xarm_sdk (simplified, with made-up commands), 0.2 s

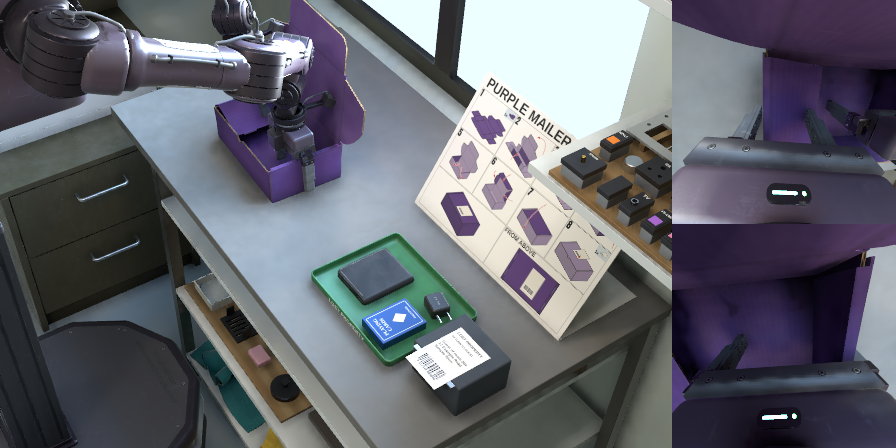R 526 -73 17, 5 -3 -100, -4 -100 3, 110. L 535 94 74, 13 -16 -98, -6 -99 15, 62. Base. Camera -205 -1352 1282, 39 60 -69, 84 -54 1
right.set_servo_cartesian([525.6, -73.4, 17.0, 178.1, -2.8, -2.2])
right.set_gripper_position(850)
left.set_servo_cartesian([534.9, 93.9, 73.5, 171.0, -7.9, -2.5])
left.set_gripper_position(477)
base.move(0.0, 0.0, 0.0)

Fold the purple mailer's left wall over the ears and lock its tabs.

right.set_servo_cartesian([524.6, -74.5, 9.6, 176.0, -2.9, -2.3])
left.set_servo_cartesian([536.1, 98.7, 54.7, 178.0, -7.8, -2.6])
base.move(0.0, 0.1, 0.0)
